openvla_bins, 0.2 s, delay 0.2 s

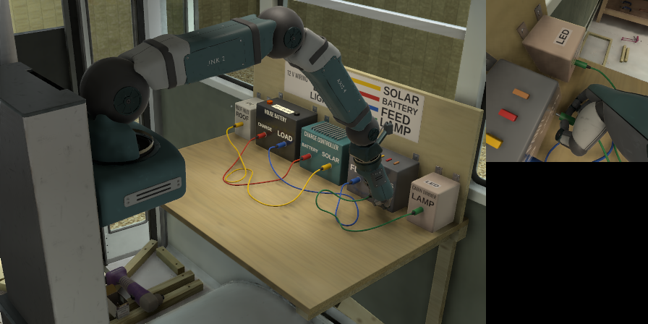R 332 87 1579, -3 35 94, 45 84 -30, 2, tips 19 34 106, 18 58 108, 7 45 62. Base. Camera 806, 1 -90 -44

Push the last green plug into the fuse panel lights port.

130 128 129 128 128 128 0 128 128 128 128 128 128 128 128 128 128 128 128
